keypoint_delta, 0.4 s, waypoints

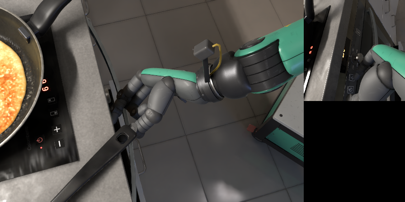R -43 580 190, -67 37 -64, -42 53 74, 23, tips 21 28 153, 22 89 155, 9 54 93. Camera 1406, 2 92 38, 100 -2 0

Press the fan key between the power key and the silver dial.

R565478519505495493497504505t500494501i499505500m500500500
